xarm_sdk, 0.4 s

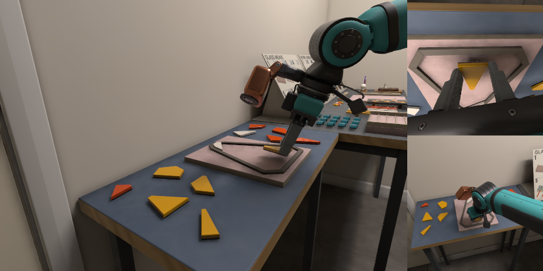R 511 388 49, 31 18 -93, -50 86 0, 38. Camera 229 828 229, 77 -57 -29, -61 -79 -4
arm.set_servo_cartesian([511.3, 388.1, 49.2, 179.9, 20.8, -149.7])
arm.set_gripper_position(293)

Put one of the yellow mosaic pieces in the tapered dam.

arm.set_servo_cartesian([512.3, 385.5, 45.8, 180.0, 20.8, -149.7])
arm.set_gripper_position(217)
